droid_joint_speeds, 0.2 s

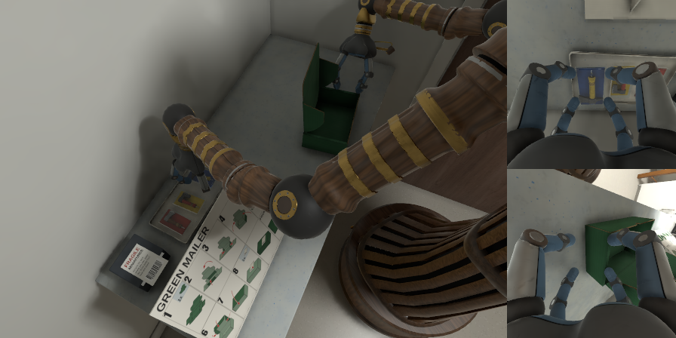R joints -11 31 -4 49 37 -99 -75, 605 45 69, -43 48 -76, 15 87 46, 88, tips 0 -54 179, 53 0 179, 0 54 179, -54 0 179. L joints -94 -49 90 72 51 -78 -20, 534 678 76, 0 0 -100, -99 17 0, 76, tips 0 48 178, 50 -2 178, 1 -48 178, -49 2 178. Torso joints 608. Base. Camera -21 723 972, 47 -19 -86, -48 -88 -7

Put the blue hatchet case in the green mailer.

[0.00, 0.00, 0.00, -0.01, 0.00, 0.01, -0.01, 0.56, 0.000, 0.000, 0.000, 0.001, 0.006, 0.000, 0.000, 0.000, 0.000, 0.000, 0.000, 0.000, -0.03, 0.02, 0.07, 0.42, -0.09, -0.32, 0.32, 0.69, 0.000, 0.000, 0.000, 0.000, 0.006, 0.000, -0.005, 0.000, 0.001, -0.001, -0.006, 0.002, 0.003, 0.000, 0.000, 0.00]
